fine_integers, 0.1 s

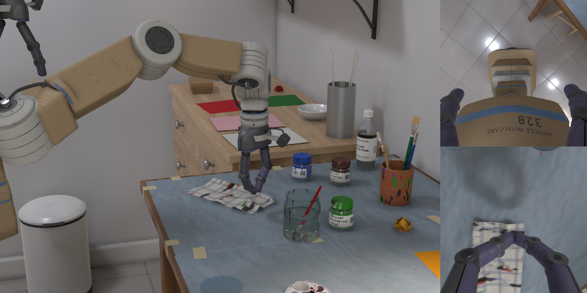R 515 -472 819, 4 0 -100, -98 21 -4, 0, tips 0 -7 146, 0 6 147. L 283 -24 1089, 0 0 -100, 0 -100 0, 126, tips 0 75 146, 0 -74 147. Camera -699 -1100 1359, 82 48 -31, 50 -86 -1
51522,-47250,81929,-19551,24222,-372,0,0,-712,14568,0,629,14658,28284,-2434,108932,-31393,-5,43,12610,0,7456,14601,0,-7406,14654

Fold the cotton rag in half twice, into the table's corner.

51624,-47066,81937,-19937,23902,-425,0,0,-415,14445,0,200,14427,28288,-2439,108933,-31393,-10,44,12610,0,7456,14601,0,-7406,14654
